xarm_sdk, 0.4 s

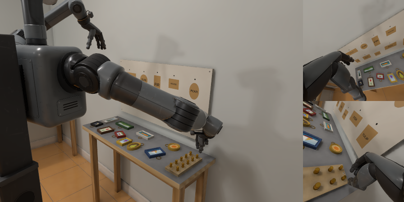R 598 -442 79, 10 5 -99, 88 46 11, 16, tips 17 31 123, 25 64 125, 6 64 125, -13 40 66. L 503 168 584, 0 0 -100, -100 0 0, 96, tips 17 13 122, 29 -106 123, 6 -107 125, -18 -107 121. Base. Camera -380 -667 596, 85 46 -26, 48 -88 2
right.set_servo_cartesian([598.2, -441.6, 79.2, 173.5, 0.2, 117.3])
right.set_gripper_position(145)
right.move_thumb(17.2, 30.7, 123.4)
right.move_index(25.0, 63.6, 124.5)
right.move_middle(5.6, 63.5, 124.7)
right.move_ring(-13.1, 39.8, 66.4)
left.set_servo_cartesian([503.5, 168.4, 584.1, 180.0, 0.0, -90.0])
left.set_gripper_position(850)
left.move_thumb(16.9, 12.7, 122.0)
left.move_index(29.1, -106.0, 123.5)
left.move_middle(5.6, -106.9, 124.6)
left.move_ring(-18.0, -107.0, 121.0)
base.move(0.0, 0.0, 0.0)

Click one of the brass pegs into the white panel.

right.set_servo_cartesian([594.0, -433.0, 48.9, 173.8, 0.6, 117.3])
right.set_gripper_position(149)
right.move_thumb(17.3, 30.4, 123.4)
right.move_index(24.9, 63.6, 124.5)
right.move_middle(5.6, 63.7, 125.3)
right.move_ring(-13.2, 39.8, 66.5)
left.set_servo_cartesian([503.3, 168.5, 584.2, 180.0, 0.0, -90.0])
